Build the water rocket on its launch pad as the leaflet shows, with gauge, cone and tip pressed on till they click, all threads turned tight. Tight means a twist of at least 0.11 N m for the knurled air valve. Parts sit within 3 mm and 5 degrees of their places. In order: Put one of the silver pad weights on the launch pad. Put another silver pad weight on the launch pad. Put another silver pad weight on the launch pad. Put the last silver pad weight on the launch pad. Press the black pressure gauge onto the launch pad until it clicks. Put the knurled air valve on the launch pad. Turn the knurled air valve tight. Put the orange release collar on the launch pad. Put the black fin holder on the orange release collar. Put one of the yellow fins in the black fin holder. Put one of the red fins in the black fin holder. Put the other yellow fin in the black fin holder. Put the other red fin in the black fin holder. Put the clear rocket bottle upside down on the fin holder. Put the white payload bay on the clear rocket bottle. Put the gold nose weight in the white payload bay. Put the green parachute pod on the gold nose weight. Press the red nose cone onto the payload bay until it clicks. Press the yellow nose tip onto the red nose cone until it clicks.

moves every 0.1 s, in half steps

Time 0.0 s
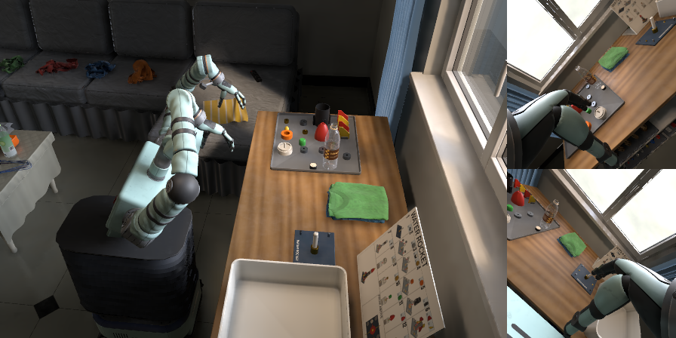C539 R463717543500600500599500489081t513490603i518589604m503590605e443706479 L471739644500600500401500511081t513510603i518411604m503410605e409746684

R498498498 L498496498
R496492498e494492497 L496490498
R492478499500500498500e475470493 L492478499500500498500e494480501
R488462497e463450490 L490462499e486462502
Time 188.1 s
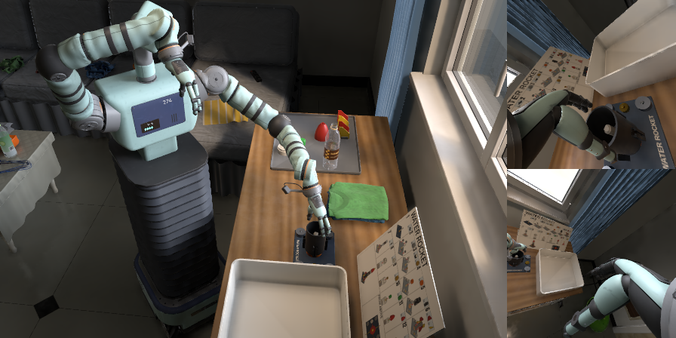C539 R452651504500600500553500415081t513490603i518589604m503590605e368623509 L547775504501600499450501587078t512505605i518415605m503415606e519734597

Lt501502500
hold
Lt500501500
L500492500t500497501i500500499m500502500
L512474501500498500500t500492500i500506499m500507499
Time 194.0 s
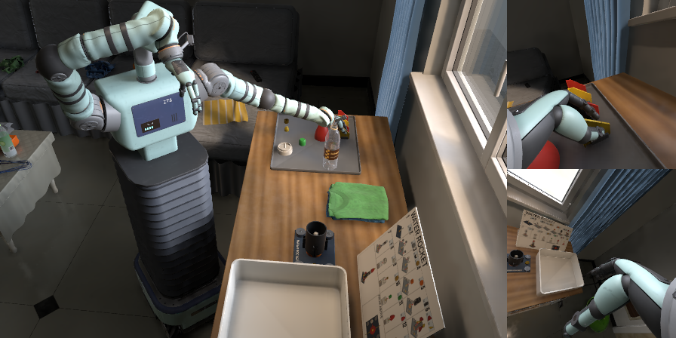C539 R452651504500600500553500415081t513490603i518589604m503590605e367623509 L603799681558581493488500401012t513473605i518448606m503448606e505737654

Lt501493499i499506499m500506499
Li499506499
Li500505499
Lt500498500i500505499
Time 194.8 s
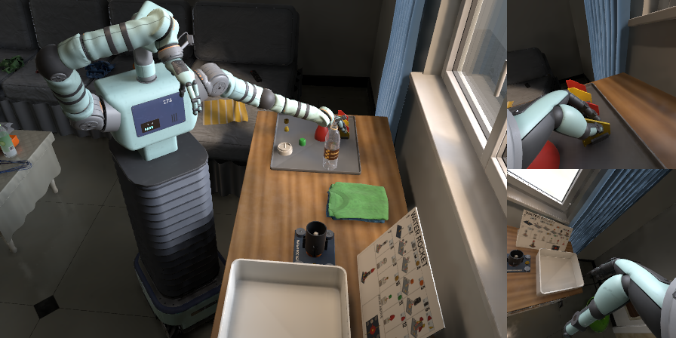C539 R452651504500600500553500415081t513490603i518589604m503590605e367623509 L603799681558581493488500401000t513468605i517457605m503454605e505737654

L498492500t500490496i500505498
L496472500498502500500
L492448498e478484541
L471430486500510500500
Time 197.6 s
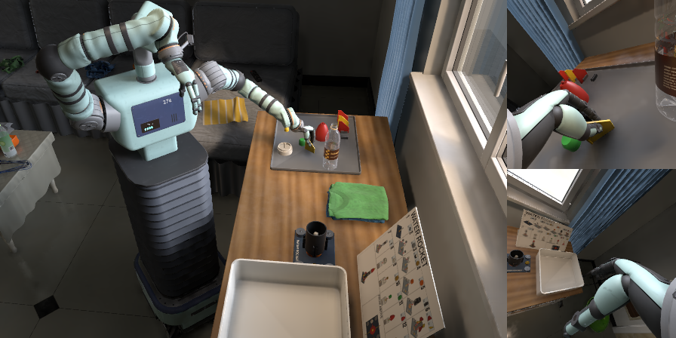C539 R452651504500600500553500415081t513490603i518589604m503590605e368623509 L559799656522596481433501426000t512467604i517455605m504454605e475729681

L502496498521500523500t500492499i500505499m499498500
L504496498521500523500t501490498m500501500
L502496498522500525500t502489496i500505498m502505499
L502498496522500525500
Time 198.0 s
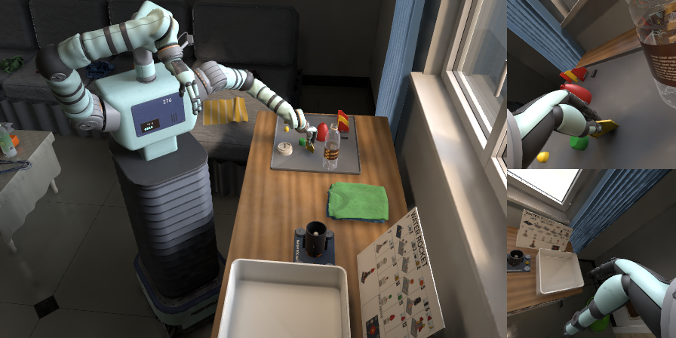C539 R452651504500600500553500415081t513490603i518589604m503590605e368623509 L560799656502600499433501426000t512466605i518456605m503451606e484728678

L502498496521500523500
L500498498513500513500t500499498i498500499
L498498500504500506500i498499499
Lt501498497
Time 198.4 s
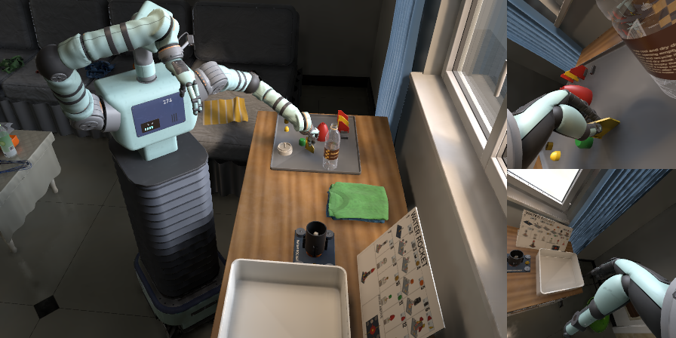C539 R452651504500600500553500415081t513490603i518589604m503590605e368623509 L560799656491599509433500426000t512467604i517455604m504453606e490728675

Lt501496498i499502499
L498492500t502494499i500505499
L498472496500502498500t501493499i501505499
L495450484500508498500e503474514
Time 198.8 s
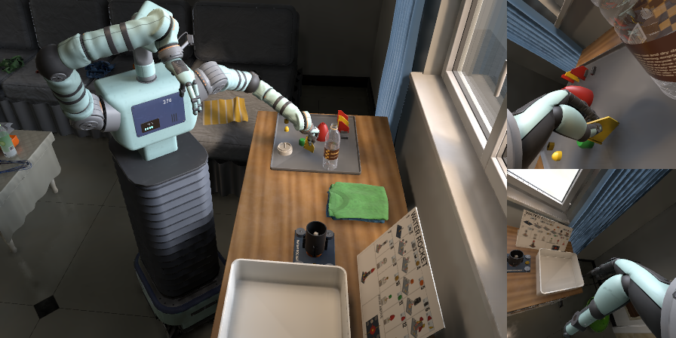C539 R452651504500600500553500415081t513490603i518589604m503590605e368623509 L560796655492599509432501427000t512467604i517455605m504454605e489727675

L487444451500524500500e505470514
L481446417500540500500i500503499e508476507
L476456399500548500500i499505498e514484499
L473468391500550498500i499506498e521490491
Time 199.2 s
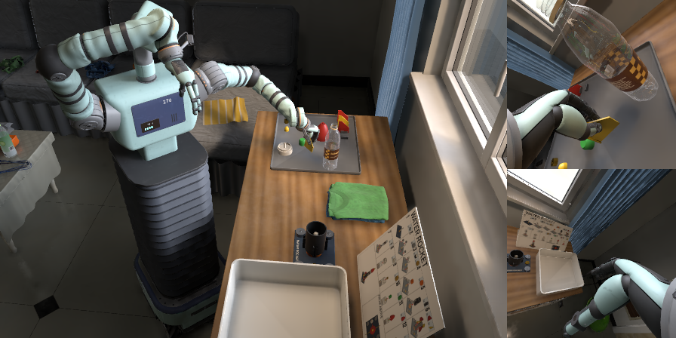C539 R452651504500600500553500415081t513490603i518589604m503590605e368623509 L556786640495599511415502447000t513466604i518455605m504454605e491722677

L475474387500552498500i499508497
L475476387500554500500i499509497
L473478389500554500500i499509496
L473480387498554498500
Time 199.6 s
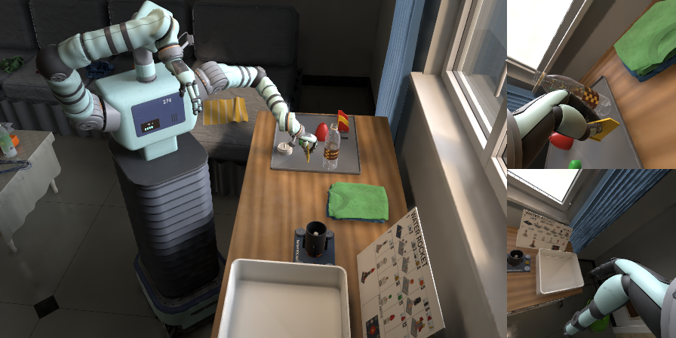C539 R452651504500600500553500415081t513490603i518589604m503590605e368623509 L552781618500599513402503480000t512467604i517456605m504454605e498721673

L473482387498554498500
L473482387498556500500e544498461
L473484387498556500500e543498457
L473486387496554500500e539506452
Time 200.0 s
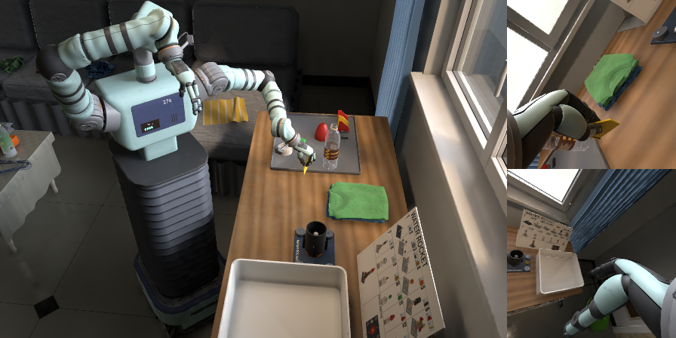C539 R452651504500600500553500415081t513490603i518589604m503590605e368623509 L546778590507599512404504526000t511468604i517457604m504454605e507722664

L475486387496554498500e539508448
L475486387496556498500
L473488387496556500500
L473488387496554500500
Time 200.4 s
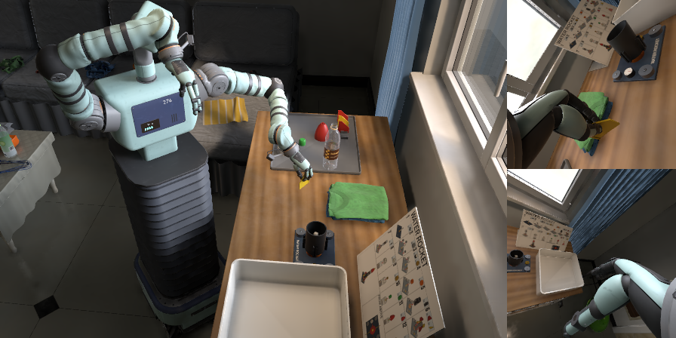C539 R452651504500600500553500415081t513490603i518589604m503590605e368623509 L541776565512599506422506563000t511468604i517457604m504454605e515725652

L473488385496554500500
L473490385496556500500
L475490387496556500500
L475490387496556500500
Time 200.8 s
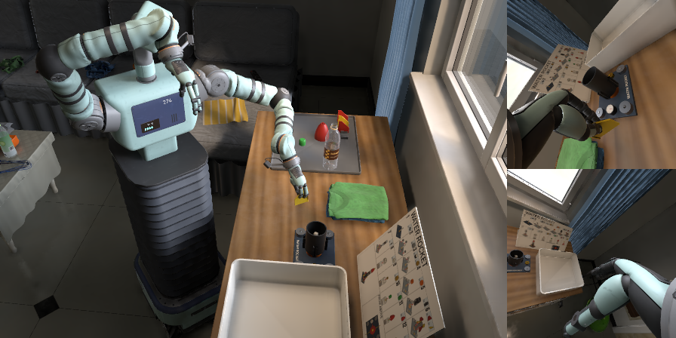C539 R452651504500600500553500415081t513490603i518589604m503590605e368623509 L535775540514599500454506589000t511468604i517457604m504454605e521728635

L475494387496556500500
L475496389496554500500
L476496397496550500500
L479498413496542500500
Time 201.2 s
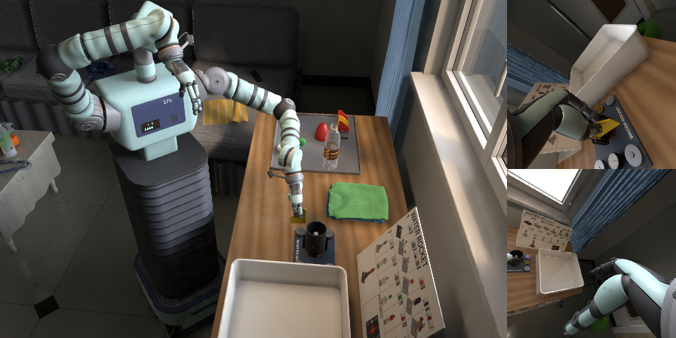C539 R452651504500600500553500415081t513490603i518589604m503590605e368623509 L530775516512599494492507599000t511468604i517457604m504454605e524728616

L486506441496528500500
L492512468496516500500
L493508488498508500500
hold
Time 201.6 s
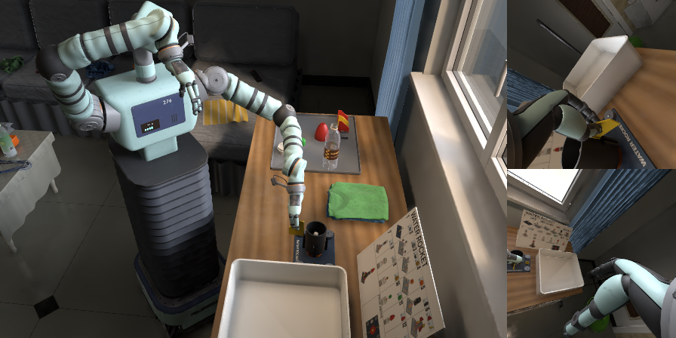C539 R452651504500600500553500415081t513490603i518589604m503590605e368623509 L528777508510599490507509599000t511468604i517457604m504454605e523729608

L498496500
hold
hold
hold
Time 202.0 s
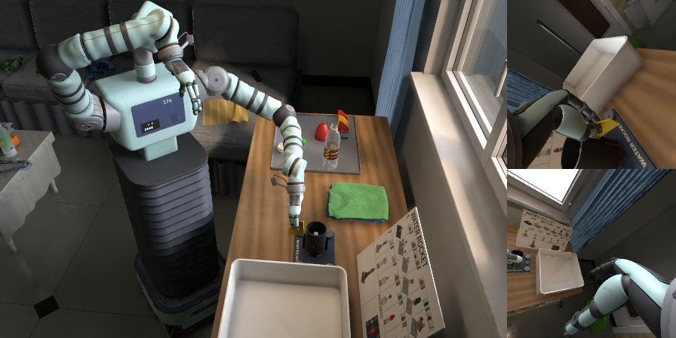C539 R452651504500600500553500415081t513490603i518589604m503590605e368623509 L528777507511599490507509599000t511468604i517457604m504454605e523729607

L500496498502496502500
L502496496506492504500
L504496494512490507500
L506496494515488509500
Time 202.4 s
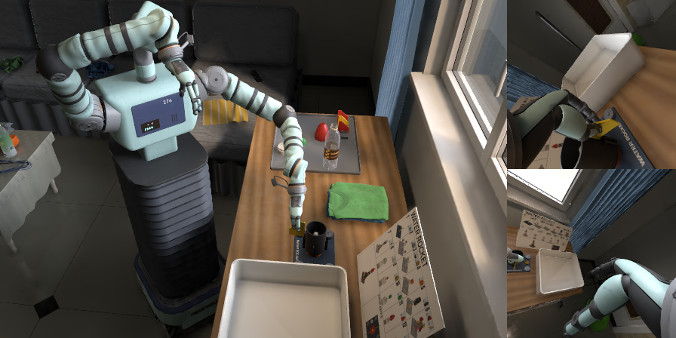C539 R452651504500600500553500415081t513490603i518589604m503590605e368623509 L529777507507600496502504600000t511468604i517457604m504454605e524728604

L504500496510490507500
L500502498506494504500
L498500500
L498498500502498500500
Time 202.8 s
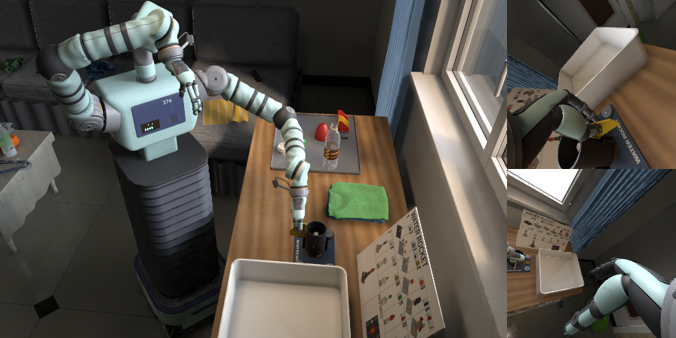C539 R452651504500600500553500415081t513490603i518589604m503590605e368623509 L530778506504600502497499600000t511468604i517457604m504454605e523727601

hold
hold
hold
L494498504500498496500
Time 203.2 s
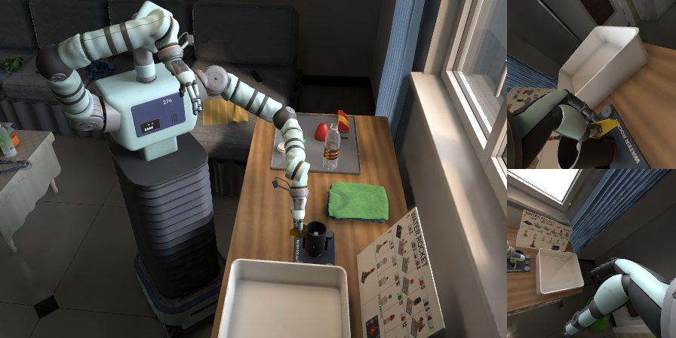C539 R452651504500600500553500415081t513490603i518589604m503590605e368623509 L530778506504600502496498600000t511468604i517457604m504454605e523727601

L492498504500496492500
L494498502
L498500500500498498500
hold
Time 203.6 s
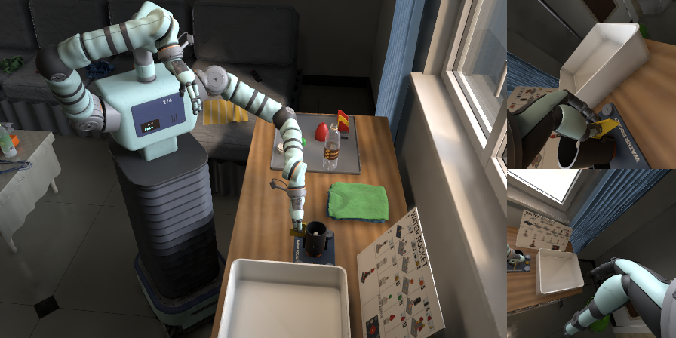C539 R452651504500600500553500415081t513490603i518589604m503590605e368623509 L530779506507600502494498600000t511468604i517457604m504454605e523728602

L500500500
L498500500
L498500500
L496502500
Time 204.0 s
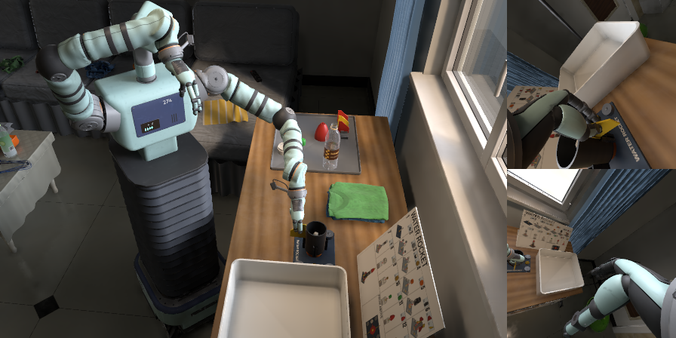C539 R452651504500600500553500415081t513490603i518589604m503590605e368623509 L530780506507600502494498600000t511468604i517457604m504454605e523728601

L496502500
hold
hold
hold
L496502502
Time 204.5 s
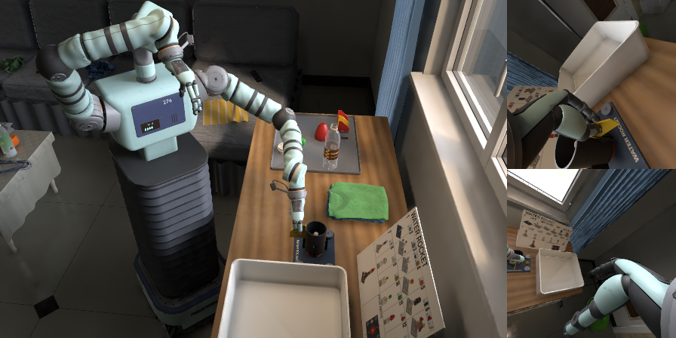C539 R452651504500600500553500415081t513490603i518589604m503590605e368623509 L530780506507600502494498600000t511468604i517457604m504454605e523729601

L496508502
L498514500498500500500
L498520500
L498524502
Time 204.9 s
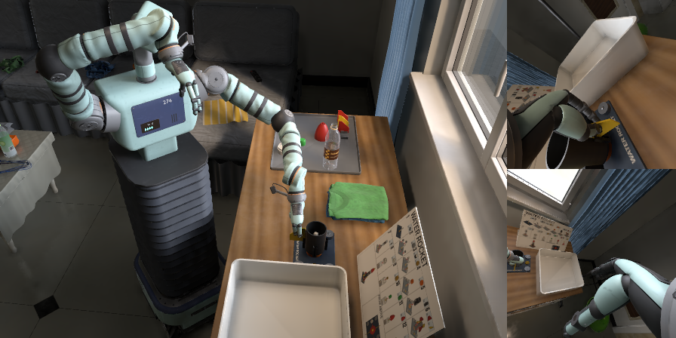C539 R452651504500600500553500415081t513490603i518589604m503590605e368623509 L530784506507600501494499600000t511468604i517457604m504454605e522731601

L496524502
L496520500
L498514500
L498510500
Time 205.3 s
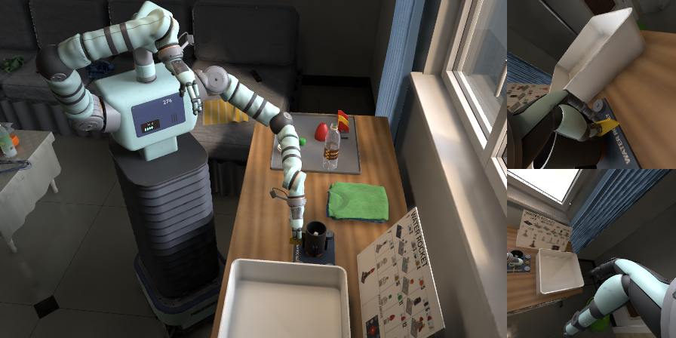C539 R452651504500600500553500415081t513490603i518589604m503590605e368623509 L530789506507600501494499600000t511468604i517457604m504454605e520733601

L498506500
hold
hold
hold
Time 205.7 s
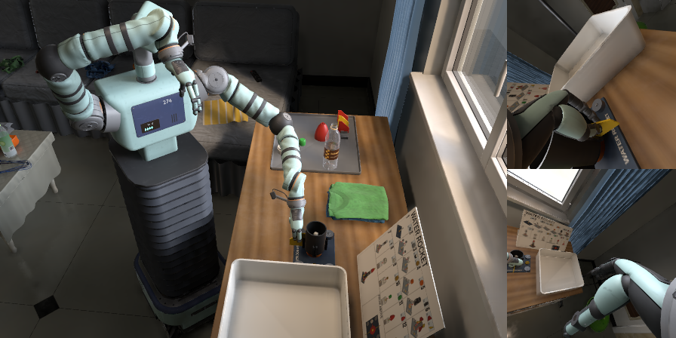C539 R452651504500600500553500415081t513490603i518589604m503590605e368623509 L530791506507600501494499600000t511468604i517457604m504454605e520733601

Lt501496499i501499500m500501500
L496494502t500499500i500501500m500501500
Lt500501500i500499500m500499500
L498494500t500502500m500498500
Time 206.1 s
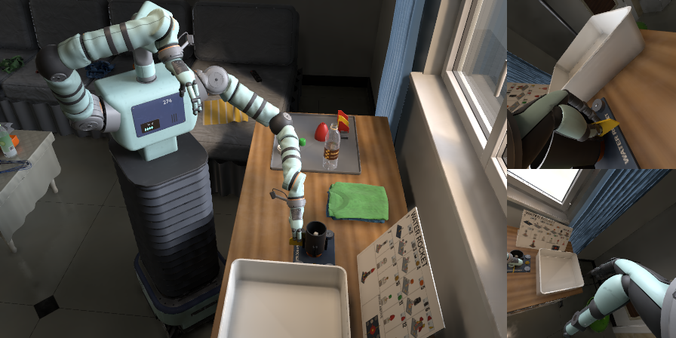C539 R452651504500600500553500415081t513490603i518589604m503590605e368623509 L530790506507600501494499600002t511469605i517456604m504453606e520733601

L498492500t500502500i500498500m500497500
L498488500t500503500i500497500m500497500
L498472500t501508500i500491501m500492500
L502452500i500490501
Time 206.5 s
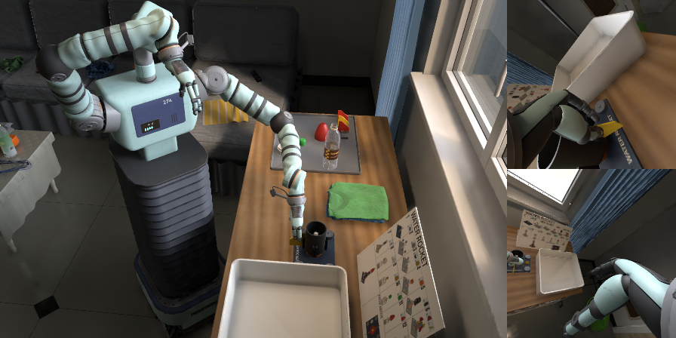C539 R452651504500600500553500415081t513490603i518589604m503590605e368623509 L530786506507600501494499600013t512474605i517450605m504447606e521732601

L521430489i501492501
L545414479500502498500m499498500
L563408478
L573410481502502496500i500499500
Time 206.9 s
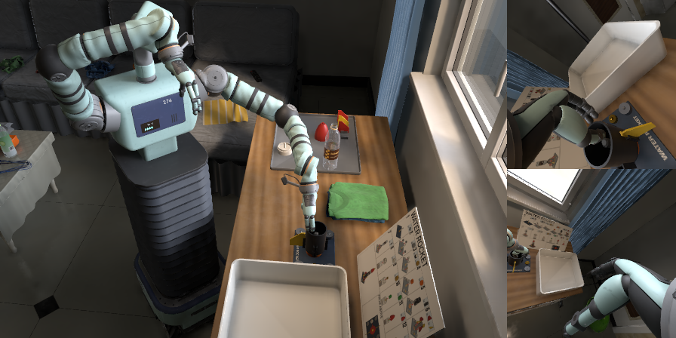C539 R452651504500600500553500415081t513490603i518589604m503590605e368623509 L541768502508600501495499600021t512477604i518444606m503444606e525723598

L580416495
L583424511500502494500
L584432533500502492500
L583442553500504492500
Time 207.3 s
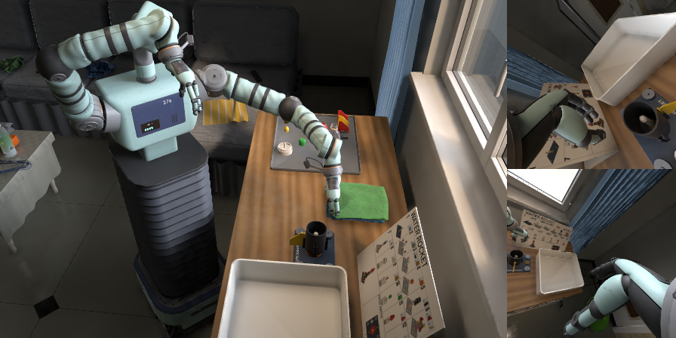C539 R452651504500600500553500415081t513490603i518589604m503590605e368623509 L561753506513599501496499600021t512478604i517444605m503444606e528713596

L582452567500504492500
L577464577500502492500
L571474584499502490500
L568482588501504490500
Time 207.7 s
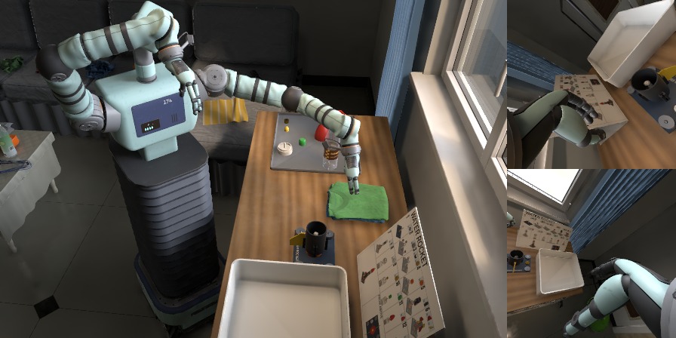C539 R452651504500600500553500415081t513490603i518589604m503590605e367623509 L578746523519598500499500600022t512478604i517444605m503444606e531709605

L559486587502504492500
L551490583500502494500
L540494570500502494500
L529496552
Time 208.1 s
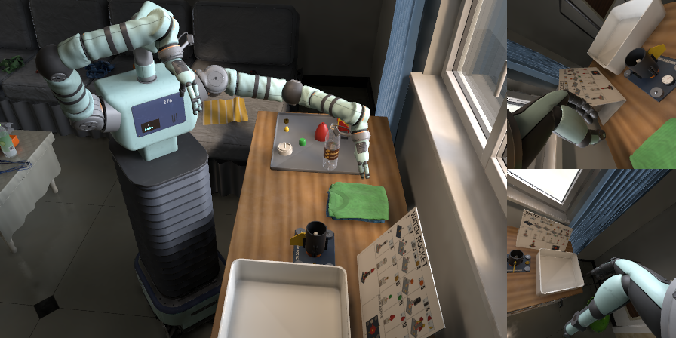C539 R452651504500600500553500415081t513490603i518589604m503590605e367623509 L590745540523597500502500600022t512478604i517444605m503444606e532707615

L514496529502500496500
hold
L496494500500500500500
hold
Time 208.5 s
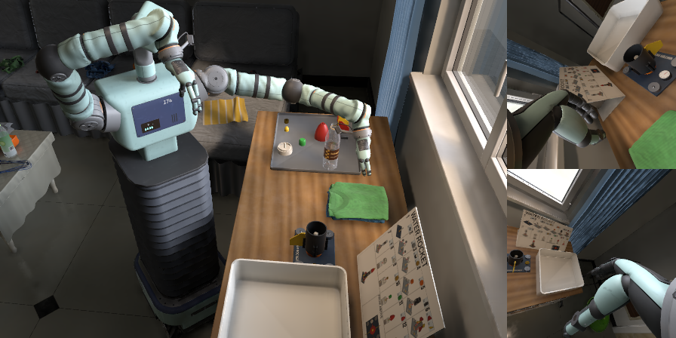C539 R452651504500600500553500415081t513490603i518589604m503590605e367623509 L591745542524597500502500600022t512478604i517444605m503444606e532707617

hold
hold
B496504500
B488510500
L498496506 B479517500
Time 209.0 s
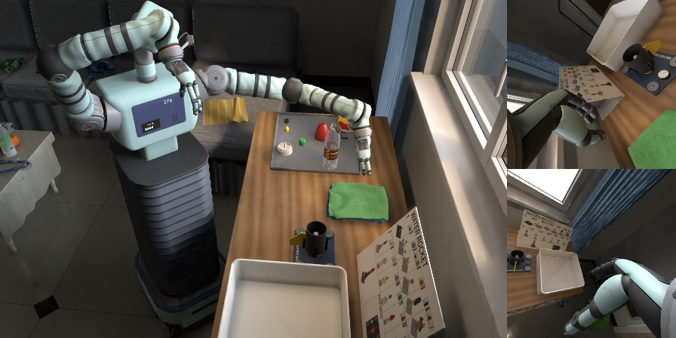C539 R453651505500600501553501415081t513490603i518589604m503590605e368623512 L591745544524597501502499600022t512478604i517444605m503444606e532707620

B471524500
B464530500
B458535500
B453538499
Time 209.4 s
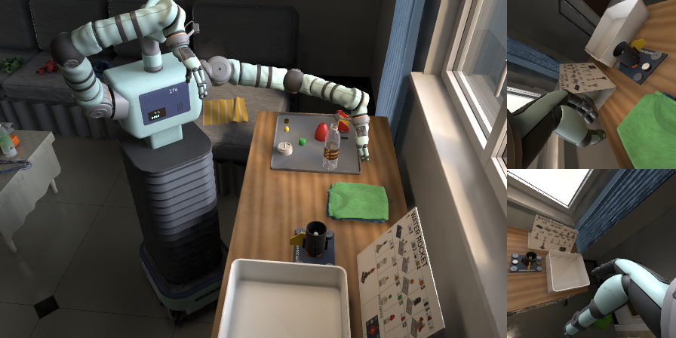C539 R455650527500600500553500415081t513490603i518589604m503590605e370622532 L594745565524597500502500600022t512478604i517444605m503444606e535707640

B451540499
B451541500
B451541500
B452539500
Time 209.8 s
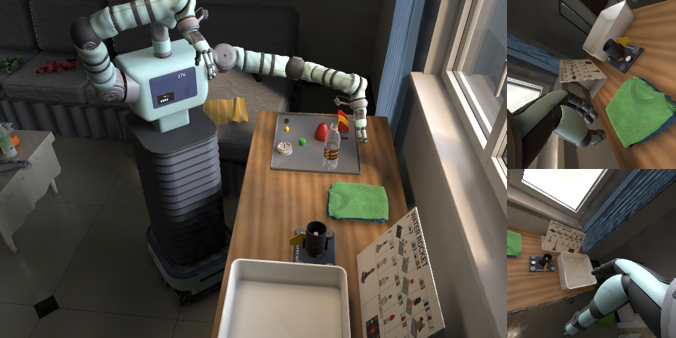C539 R459651555500600500553500415081t513490603i518589604m503590605e374623560 L598745593524597500502500600022t512478604i517444605m503444606e538707667

B457535500
B462531500
B468526500
B477519500
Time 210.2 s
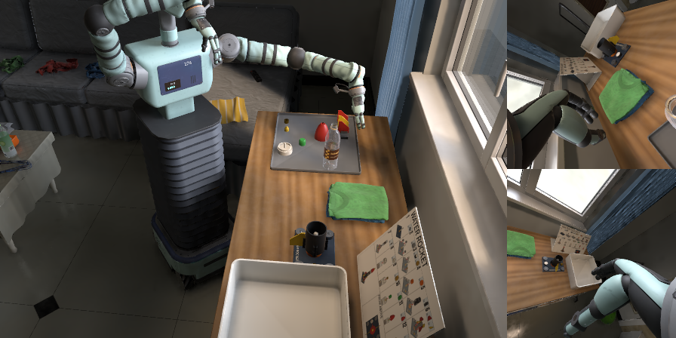C539 R462650578500600500553500415081t513490603i518589604m503590605e376623582 L600745616524597500502500600022t512478604i517444605m503444606e541707689

B485513500
hold
hold
hold
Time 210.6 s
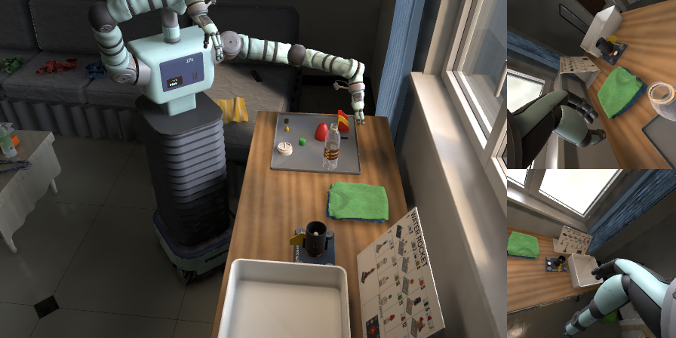C539 R462650582500600500553500415081t513490603i518589604m503590605e377623587 L601745620524597500502500600022t512478604i517444605m503444606e542707694

hold
hold
hold
R496496506 L510496527500500498500
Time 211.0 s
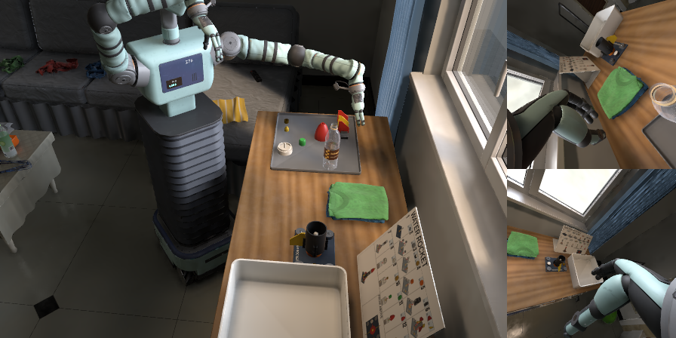C539 R462651582500600500553500415081t513490603i518589604m503590605e377623587 L601745620524597500502500600022t512478604i517444605m503444606e542707694

L521498549500502496500
L533502574500504494500
L544506597499504492500
L545512609499502492500
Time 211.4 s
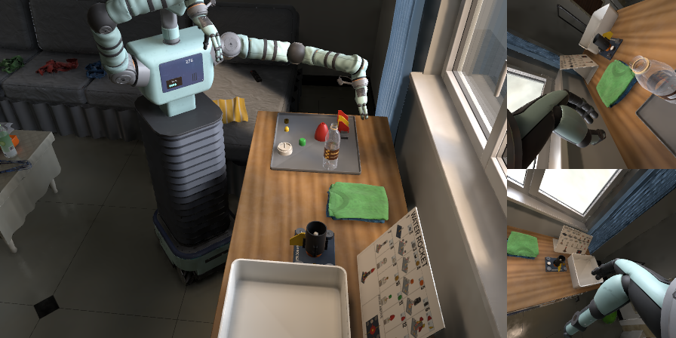C539 R462651581500600500553500415081t513490603i518589604m503590605e377623587 L609746635528596499504500600022t512478604i517444605m503444606e541707701

L539516614499502492500
L531524612499504492500
L525532611499504492500
L513544607501502492500
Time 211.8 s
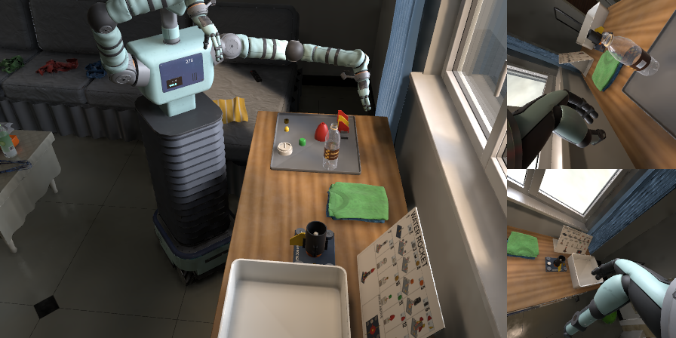C539 R462651582500600500553500415081t513490603i518589604m503590605e377623587 L618752660534594497507501600022t512478604i517444605m503444606e539709710

L499554604501502492500
L484566595499502492500
L471576584500502494500
L459582573502502496500
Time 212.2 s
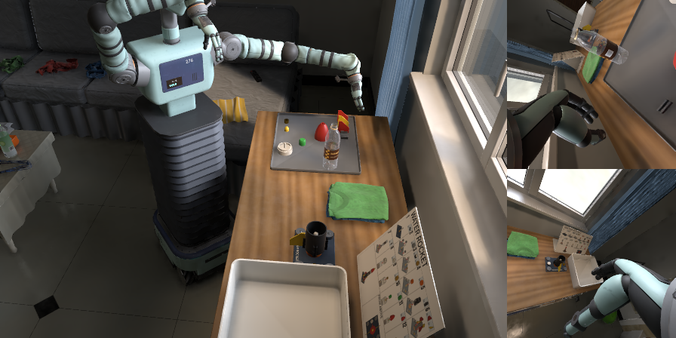C539 R462651582500600500553500415081t513490603i518589604m503590605e377623587 L616768682539592496509501600022t512478604i517444605m503444606e533716721

L450584561
L449578547500500498500e463534542
L452568535
L465550522
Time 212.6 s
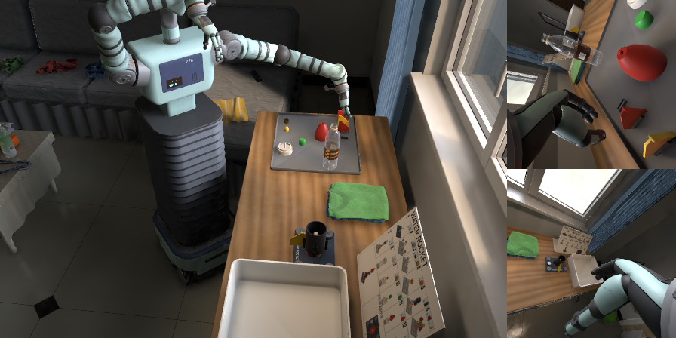C539 R462651582500600500553500415081t513490603i518589604m503590605e377623587 L606785693540591496509500600022t512478604i517444605m503444606e525723731

L479534511
L488516505
hold
L498496500
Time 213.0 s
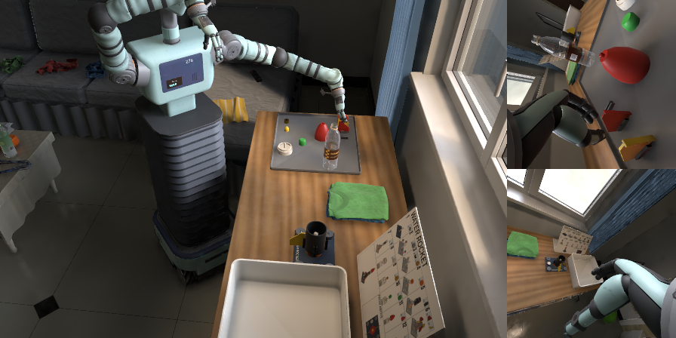C539 R462651582500600500553500415081t513490603i518589604m503590605e377623587 L603791694540592496509500600022t512478604i517444605m503444606e523726732

hold
L498498500500502498500
L498508498500504498500
L496520496500506498500
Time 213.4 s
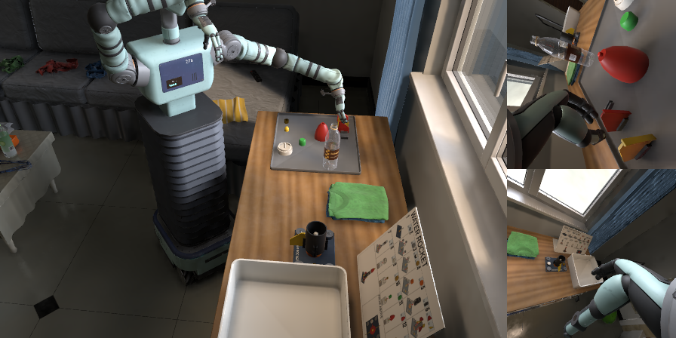C539 R462651582500600500553500415081t513490603i518589604m503590605e377623587 L603792694541591495511500599022t512478604i517444605m503444606e523727731

L496528496
L498528498
L498520500
L498510500
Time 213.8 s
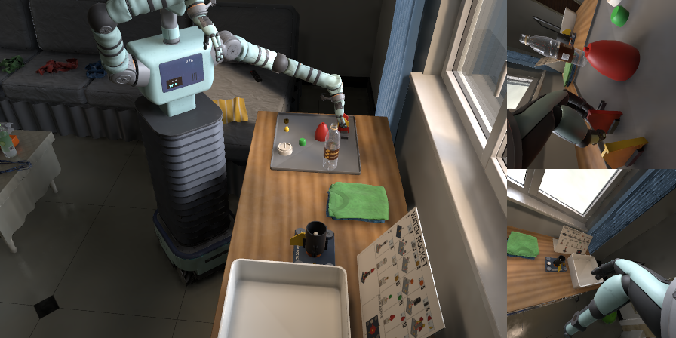C539 R462651582500600500553500415081t513490603i518589604m503590605e377623587 L603798694541591494513500599022t512478604i517444605m503444606e524731726

L496502500
hold
hold
hold
Lt501492500i501505500m500505500
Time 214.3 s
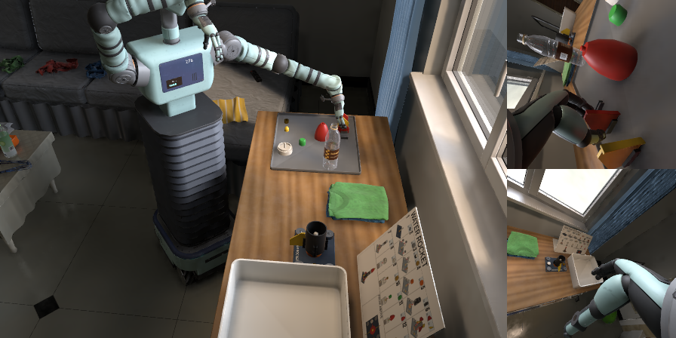C539 R462651582500600500553500415081t513490603i518589604m503590605e377623587 L603799694541591495512500599021t512478605i518444605m503444606e524731725

hold
Lt501491500i500505500m500505501
Lt501493500i500505500m500506500
Lt501495499i500505499m500506499
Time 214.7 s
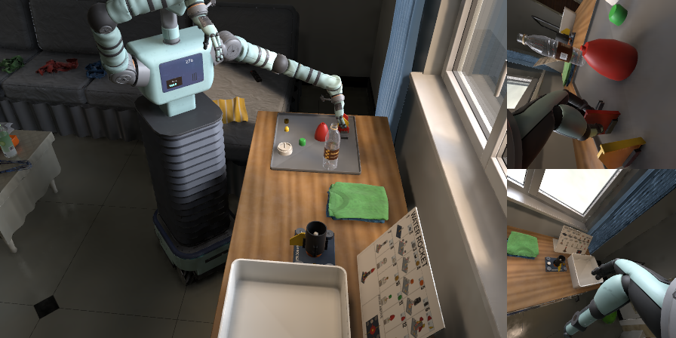C539 R462651582500600500553500415081t513490603i518589604m503590605e377623587 L603799694541591495512500599005t514468605i518450606m503451606e524731725

Li500506499
Li499505499
Lt500498500i499505499m500503499
Lt499496499i499507498m501503499
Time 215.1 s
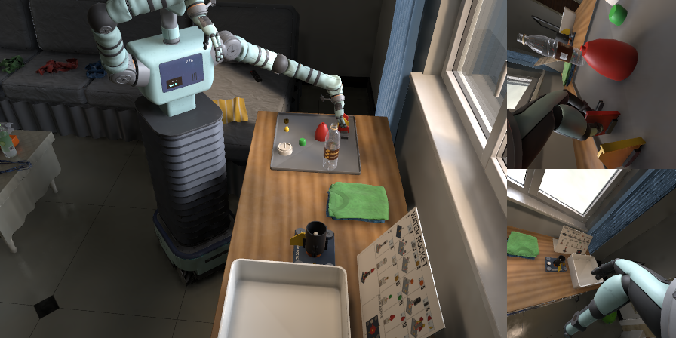C539 R462651582500600500553500415081t513490603i518589604m503590605e377623587 L603799694541591495512500599000t514468605i518455605m503454605e524731725

Lt499494499i499508497m501503499
Lt499492498i499509497
Lt500490497i500508496
L498492500t500488496i500507497m499500499
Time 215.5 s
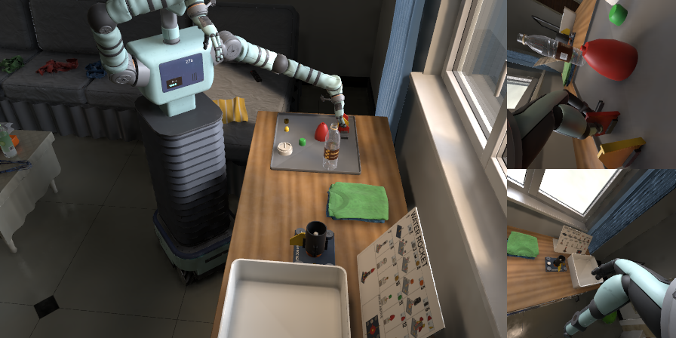C539 R462651582500600500553500415081t513490603i518589604m503590605e377623587 L603799694541591495512500599000t513467605i518456605m504455605e524731725

L502472500
L508448496
L523428481500496500500
L540414465500492500500
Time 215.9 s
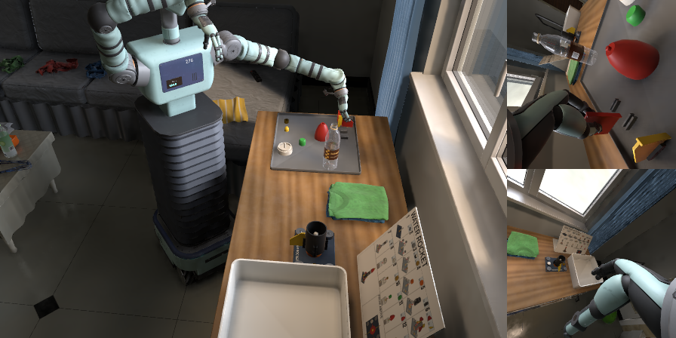C539 R462651582500600500553500415081t513490603i518589604m503590605e377623587 L608787690541591496510500599000t512466605i517456605m503453605e525727728

L545406455500488500500
L541408447500480500500e531448486
L530412438500470500500
L518418429500460500500
